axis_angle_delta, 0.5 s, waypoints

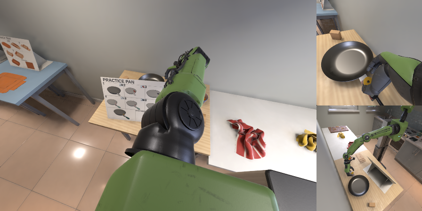R 168 -739 100, 17 39 -90, 64 -74 -21, 44, tips 15 17 124, 23 76 125, 6 77 125, -10 40 66. Base. Head -74 56. Camera 69 -69 700, 15 -54 -83, -96 -27 0

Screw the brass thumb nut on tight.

position: -0.2 0.2 1.2; rotation: -0.41 0.00 0.91 30.4; gripper: 4.5; thumb: 0.0 0.0 0.0; index: 0.0 -0.1 0.0; middle: 0.0 0.1 0.0; ring: 0.0 0.0 0.0
base: 0.0 0.0 0.0
